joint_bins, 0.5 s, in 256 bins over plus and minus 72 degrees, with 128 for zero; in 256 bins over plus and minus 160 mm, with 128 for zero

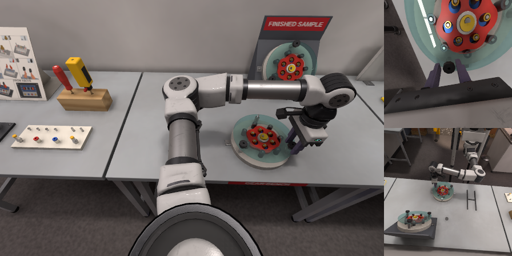R joints -13 90 83 110 87 96 169, 586 -314 66, -2 0 -100, 100 7 -2, 36. Torso joints 622. Base. Head 3 50. Camera 247 4 549, 64 3 -77, 5 -100 0

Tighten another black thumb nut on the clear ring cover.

128 130 129 128 127 126 68 84 128 128 128 128 128 128
